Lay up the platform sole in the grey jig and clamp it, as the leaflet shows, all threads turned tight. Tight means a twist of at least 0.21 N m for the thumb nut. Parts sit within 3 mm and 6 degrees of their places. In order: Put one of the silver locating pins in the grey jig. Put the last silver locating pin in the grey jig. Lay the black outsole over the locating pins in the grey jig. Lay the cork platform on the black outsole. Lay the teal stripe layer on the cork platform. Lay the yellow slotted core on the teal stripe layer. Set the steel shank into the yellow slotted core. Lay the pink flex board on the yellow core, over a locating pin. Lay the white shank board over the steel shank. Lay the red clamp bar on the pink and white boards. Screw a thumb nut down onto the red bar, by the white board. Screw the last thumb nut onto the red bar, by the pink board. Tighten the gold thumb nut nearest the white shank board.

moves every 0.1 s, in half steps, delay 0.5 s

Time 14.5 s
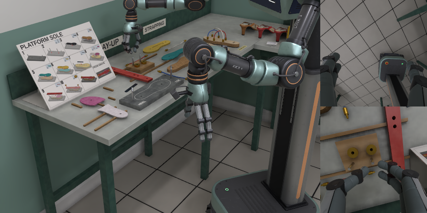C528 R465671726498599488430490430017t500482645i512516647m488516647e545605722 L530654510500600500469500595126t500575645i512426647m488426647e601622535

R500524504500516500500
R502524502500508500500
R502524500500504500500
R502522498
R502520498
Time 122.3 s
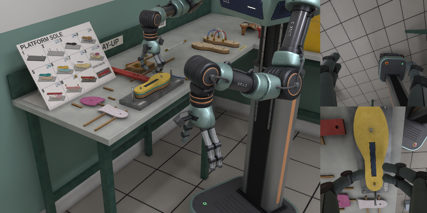C528 R491668651499600500581500442039t500471637i512527638m488528638e538606716 L529654475500600500449500586126t500575645i512426647m488426647e593622514

R500498500500502502500t500504500i500496500m500497500
R494498498500506502500t500512500i500488500m500488500
R480498494500514500500t500512500
R448498485500536500500t500510499i500489499m500490499
R417498474498558500500t500507499i500489499m500490499
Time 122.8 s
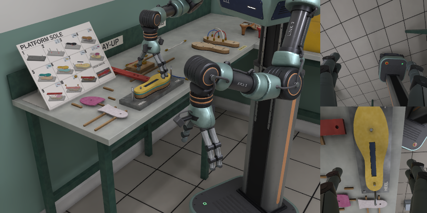C528 R491668651499600500581500442126t500426646i512573647m488573647e538606716 L529654475500600500449500586126t500575645i512426647m488426647e593622514

R393498465498574498500t500505500i500489500m500489500
R379498463500580498500t500505500i500488500m500488500
R375500461500584500500t500506500i500489500m500488500
R377500461500586500500t500508500i500495500m500495500
R377508463500586502500t500508500i500496500m500495500
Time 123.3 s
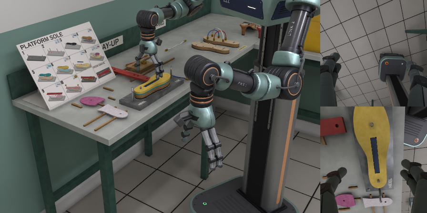C528 R486668650499600500574501432106t500438646i512561647m488561647e537611711 L530654475500600500449500586126t500575645i512426647m488426647e593622514

R375516463500586502500t500509500
R385524465500578502500t500499500i500496500m500497500
R401526472500568502500t500499500i500499500m500499500
R432522482500546504500t500503500
R464514491500526504500t500503500i500498500m500498500
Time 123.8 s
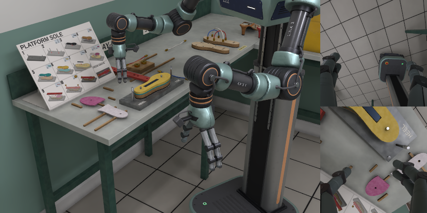C528 R456669640501600499512499401081t500447646i512545646m488545647e522624683 L529654474500600500449500586126t500575645i512426647m488426647e593622515

Rt500506500i500496500m500495500
R498500502t500501500i500499500m500499500
R502498504500500502500t500501500i500502500m500502500
hold
Rm500502500
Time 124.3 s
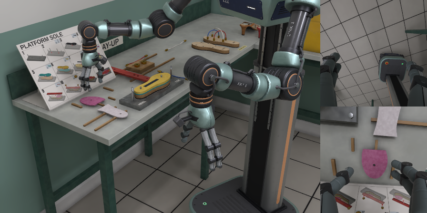C528 R429674631501600499451499413074t500452646i512542646m488543647e504617660 L529654474500600500449500586126t500575645i512426647m488426647e593622514

hold
hold
R502498502
R500498502
hold
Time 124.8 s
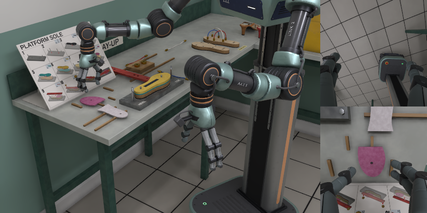C528 R427675630499600498447498415069t500456646i512542646m488542647e503617659 L530654474500600500449500586126t500575645i512426647m488426647e593622514

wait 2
R504522502494502494500
R504546504490502490500
R502562504492500490500
R502560504496500494500
R504548500498500498500
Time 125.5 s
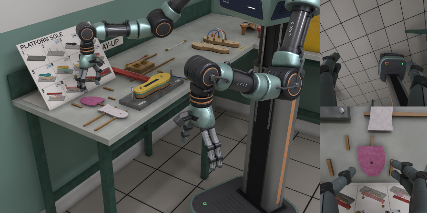C528 R427675631499600498447498415070t500456646i512543646m488543647e503617659 L529654474500600500449500586126t500575645i512426647m488426647e593622514

R504530500
R504512500
R504502502
hold
hold
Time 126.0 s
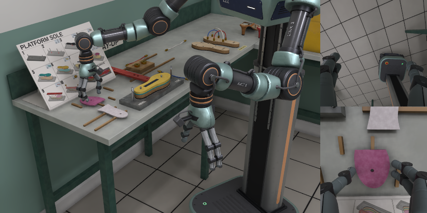C528 R427688631506600494446498416070t500456646i512543646m488543647e499614656 L529654474500600500449500586126t500575645i512426647m488426647e593622514

Rt500504500i500496500
R504498500t500505500i500495500
Ri500495500
Rt500505500i500501500
Rt500505500
Rt500505500
Rt500503499i500497500m500498500
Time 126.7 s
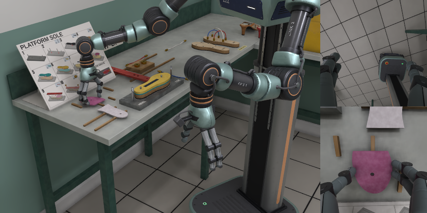C528 R427691631506600493446497416069t500456646i512542646m488543647e499613655 L529654474500600500449500586126t500575645i512426647m488426647e593622514

Rt500509498i500492499m500492499
Rt500516497i500486499m500487499
Rt500518496i500486498m500486498
Rm500488499
hold
R502496500
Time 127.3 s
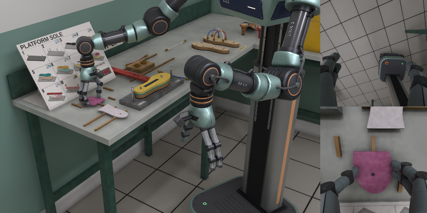C528 R427691631506600493446498416063t500462646i512541646m488543647e499614655 L529654475500600500449500586126t500575645i512426647m488426647e593622514

R502484500
R502468500
R508436504500508500500
R520410506500520500500
R538404513502542502500
R556416517502562502500
R570438522504580500500
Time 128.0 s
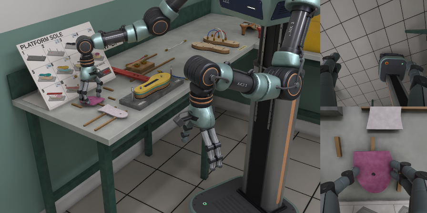C528 R427689631506600493446497416060t500463645i512540646m488541646e499614655 L529654474500600500449500586126t500575645i512426647m488426647e593622514

R577466524504590500500
R581486524506598498500
R583496526506600498500
R579498524504598498500
R575498524504592496500
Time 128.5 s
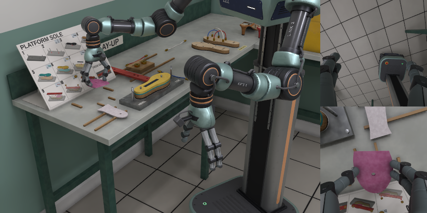C528 R435669633501600493421497438060t500463645i512540646m488541646e507619667 L529654475500600500449500586126t500575645i512426647m488426647e593622514

R562498519504574496500
R540498513502548498500
R520498504500524498500
hold
hold
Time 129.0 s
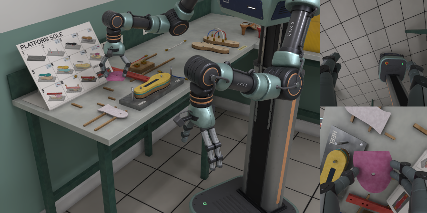C528 R455666640498600498402498517060t500463645i512540646m488541646e520623683 L529654474500600500449500586126t500575645i512426647m488426647e593622514

hold
R502498502
B498503495
B493512482
B487523466
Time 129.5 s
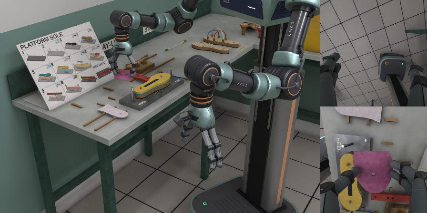C528 R462666642500600500411500546060t500463645i512540646m488541646e525622689 L529654474500600500449500586126t500575645i512426647m488426647e593622514

B485528458
B487524465
B493512483
hold
hold
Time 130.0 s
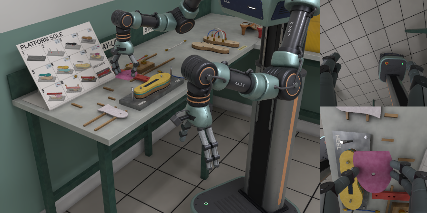C528 R465667645501600500413501549060t500463645i512540646m488541646e528622690 L527654476501600500452500588126t500575645i512426647m488426647e593622514

hold
hold
hold
hold
hold
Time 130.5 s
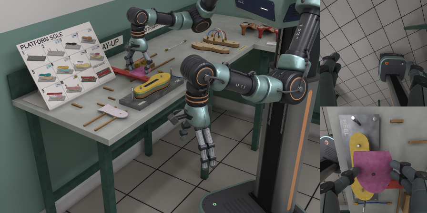C528 R478666650500600500417500555060t500463645i512540646m488541646e544622690 L526654476500600500459500591126t500575645i512426647m488426647e592622509

hold
hold
hold
R510496504
R524496511
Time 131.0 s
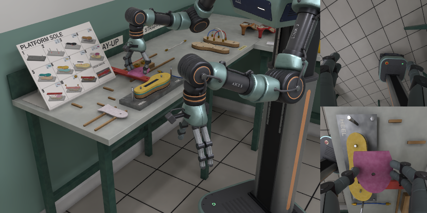C528 R477666651500600500417500555060t500463645i512540646m488541646e544622691 L525654477500600500459500591126t500575645i512426647m488426647e592622510

R547498525
R569500540
R585500548500500500500
R587500548
R573514538
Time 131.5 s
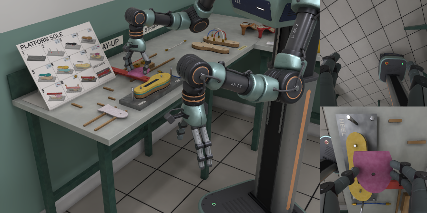C528 R477666651500600500417500555060t500463645i512540646m488541646e544622692 L525654477500600500459500591126t500575645i512426647m488426647e592622510

R551532525
R526538513
R508532504
R502518500
hold
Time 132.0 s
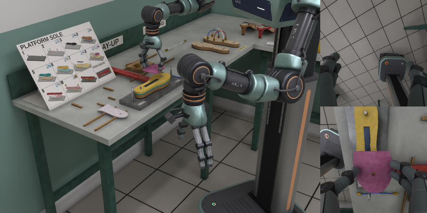C528 R495667662499600501417499555060t500463645i512540646m488541647e552605715 L525654477500600500459500591126t500575645i512426647m488426647e592622510

hold
hold
R502498502502500500500
R504500500
R504502500
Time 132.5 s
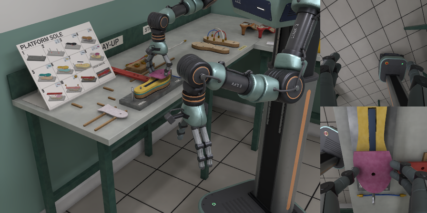C528 R500674664500600500417500555060t500463645i512540646m488541647e556602718 L525654477500600500459500591126t500575645i512426647m488426647e592622510

R504506500
R502510500
R502510500
R502510500
R504510502
R504506502
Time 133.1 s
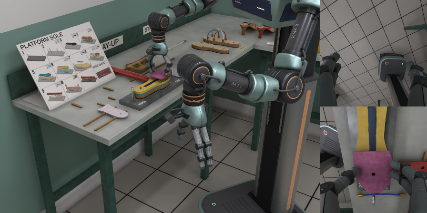C528 R500675664500600501417499555060t500463645i512540646m488541647e557603718 L525654477500600500459500591126t500575645i512426647m488426647e592622510

hold
hold
Rt500517497i500487499
Rt500509499i500492500m500493500
Rt500498500i500499500m500499500
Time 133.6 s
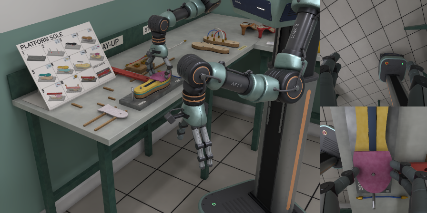C528 R500678664500600501417499555060t500463645i512540646m488541647e559606716 L525654477500600500459500591126t500575645i512426647m488426647e592622510

Rt500493500i500503500m500502500
Rt500492500i500504500m500503500
hold
Rt500498500
hold
R502492500
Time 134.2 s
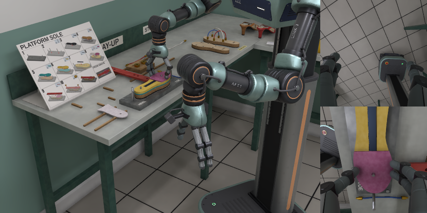C528 R500678664500600501417499555060t500463645i512540647m488541647e559606716 L525654477500600500459500591126t500575645i512426647m488426647e592622510

R502478500
R498462496500496502500
R490446486500490502500
R479444473500480500500
R463462457500468500500
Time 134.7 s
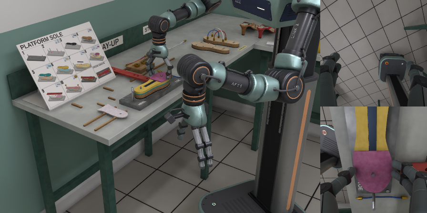C528 R500678664500600501417499555071t500455645i512543647m488543647e559606716 L525654477500600500459500591126t500575645i512426647m488426647e592622510

R453486443500460500500
R444496431500450500500
R432496416502440500500
R422498406502432502500
R416498396500426502500
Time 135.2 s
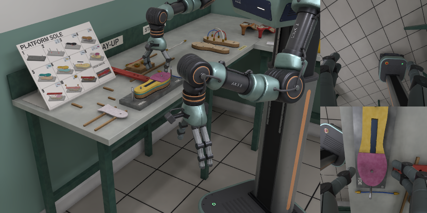C528 R497668661499600501412499547071t500456645i512543647m488543647e554602718 L525654477500600500459500591126t500575645i512426647m488426647e592622510

R413498392500420500500
R411496390500418500500
R411500392500420502500
R414516398498424502500
R426532412498434502500
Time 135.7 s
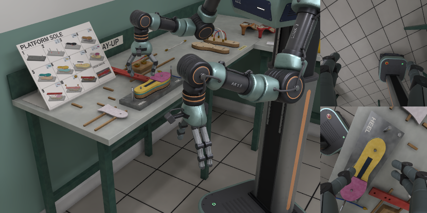C528 R480667640499600500400499498071t500456645i512543647m488543647e549628683 L525654477500600500459500591126t500575645i512426647m488426647e592622510

R451540443500454502500
R475534471500476504500
R492522492498490502500
hold
hold
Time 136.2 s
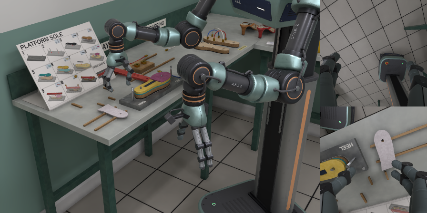C528 R457669612500600499424500435071t500456645i512543647m488543647e531626646 L525654477500600500459500591126t500575645i512426647m488426647e592622510

R502498504500500502500
hold
hold
R502510500t500505500i500495500m500495500
R502524500t500512500i500488500m500488500
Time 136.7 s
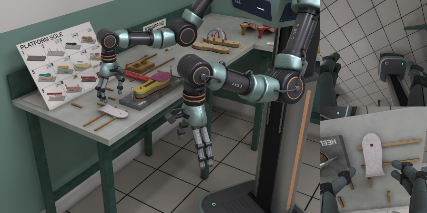C528 R452675606500600499436499424071t500456645i512543647m488543647e526621638 L525654477500600500459500591126t500575645i512426647m488426647e593622510

R502540498t500512500i500488500m500488500
R502548496t500503500i500498500m500498500
R502546496t500508499i500494499m500494499
R502540500t500503500i500497500m500497500
R502532502t500509499i500492499m500492499
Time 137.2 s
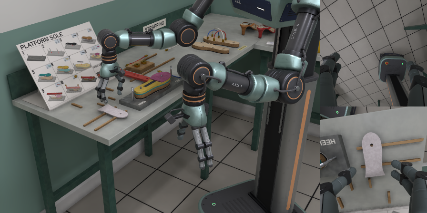C528 R452677606499600499436499423066t500458645i512541647m488541647e526621638 L525654477500600500459500591126t500575645i512426647m488426647e592622510

R504524502t500502500i500498500m500498500
R502512500t500498500i500501500m500501500
Ri500502500m500502500
Rt500496501
R504500502
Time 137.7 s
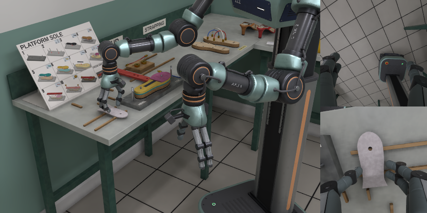C528 R452688605499600499436499424044t500470645i512531647m488531646e526621637 L525654477500600500459500591126t500575645i512426647m488426647e592622510

Rt500497501
Rt500502500i500496500m500496500
Rt500504500
R504500500i500496500m500496500
Rt500504500i500496500m500496500
Rt500504500i500496500m500496500
R502500500t500504500i500496500m500501500
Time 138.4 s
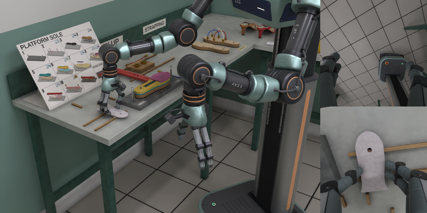C528 R452690605499600499436499424043t500470645i512530646m488530646e526620637 L525654477500600500459500591126t500575645i512426647m488426647e592622510

Rt500503499i500498499m500498499
Rt500510497i500493498m500493498
Rt500516495i500488497m500488497
Rt500518494i500487496m500487496
hold
R502498500
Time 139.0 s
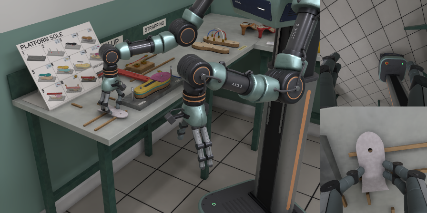C528 R453690605499600499436499423035t500474645i512525646m488526646e526620637 L525654477500600500459500591126t500575645i512426647m488426647e592622510

R502488500
R504470502
R508438508500508500500
R516410518500520500500
R535396541500546500500
R555406563500570500500
R566434580500590500500
R572464586500600498500
R574488588500602498500
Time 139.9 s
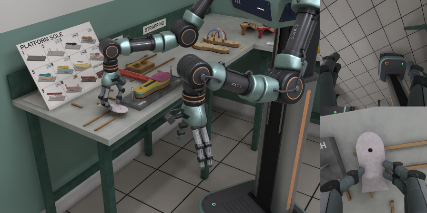C528 R453682606499600499433499426035t500474645i512525646m488526646e527622638 L525654477500600500459500591126t500575645i512426647m488426647e592622510

R574496586500602498500
R572500584500598498500
R570502580500594498500
R555520563500576498500
R535540541500550498500
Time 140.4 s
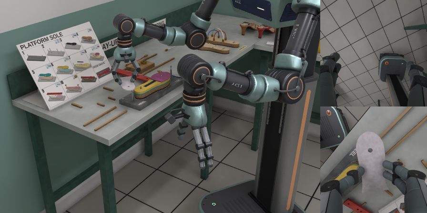C528 R468665623498600500401498487035t500474645i512525646m488526646e537629653 L525654477500600500459500591126t500575645i512426647m488426647e592622510

R520546520500528498500
R508536506
R502520500
R502506500
hold
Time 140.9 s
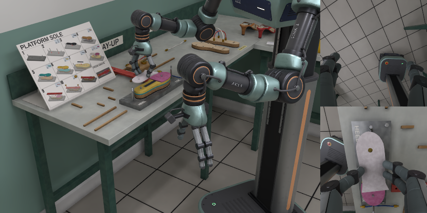C528 R484668642499600501419499559035t500474645i512525646m488526646e549629680 L525654477500600500459500591126t500575645i512426647m488426647e592622510

hold
hold
R502498502500500502500
R504500502500502502500
R504504502
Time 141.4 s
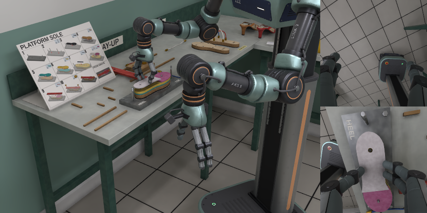C528 R485674644500600501424499565035t500474645i512525646m488526646e553629683 L525654477500600500459500591126t500575645i512426647m488426647e592622510

R504508500
R502510500
R502512500
R502510500
R502510500
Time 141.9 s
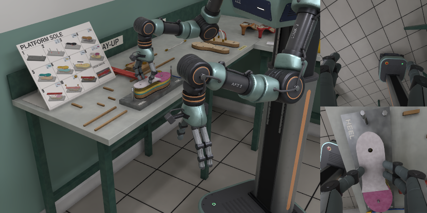C528 R486675644499600501425499566035t500474645i512525646m488526646e554629683 L525654477500600500459500591126t500575645i512426647m488426647e592622510

hold
hold
R502498500
hold
hold
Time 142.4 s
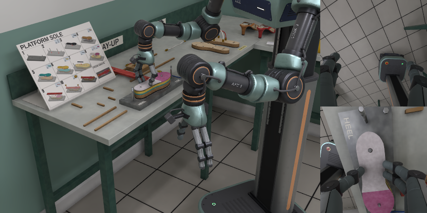C528 R486678644499600501425499566035t500474645i512525646m488526646e555629682 L525654477500600500459500591126t500575645i512426647m488426647e592622510

hold
hold
Rt500516495i500488497m500488497
Rt500507498i500495499m500495499
Rt500498500i500503500m500502500
Rt500495500i500505500m500505500
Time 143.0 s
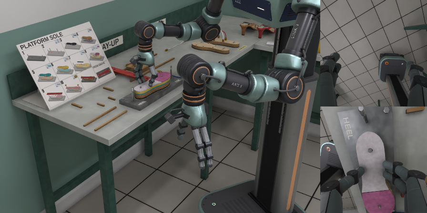C528 R486678644499600501425499566035t500474645i512525646m488526646e555630682 L525654477500600500459500591126t500575645i512426647m488426647e592622510

Rt500494500i500506500m500506500
Rt500494500i500504500m500504500
Rt500498500
hold
R502490502
R502480502
R500476506500502500500
R496482514500508500500
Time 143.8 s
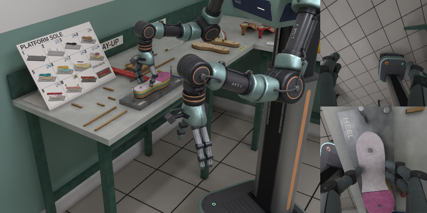C528 R486678644499600501425499566045t500468645i512530647m488531646e555630682 L525654477500600500459500591126t500575645i512426647m488426647e592622510

R485490538500526500500
R470496569500546500500
R456500599500564500500
R447498617500576500500
R443498623500584500500
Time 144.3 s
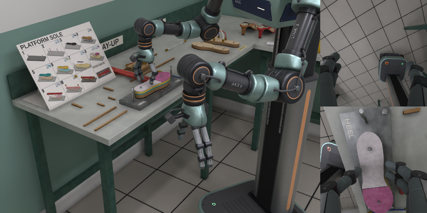C528 R485675644499600501425499567046t500468645i512531647m488531646e554629683 L525654477500600500459500591126t500575645i512426647m488426647e592622510

R443498623500584502500
R445498623500584502500
R445496623500582502500
R447496619500580500500
R451498609500574500500
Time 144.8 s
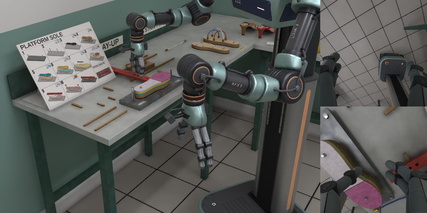C528 R475674666500600502467499594046t500468645i512531647m488531646e546617701 L525654477500600500459500591126t500575645i512426647m488426647e592622510

R464500583502556500500
R479502552502534502500
R493504522502516502500
R500500506
hold
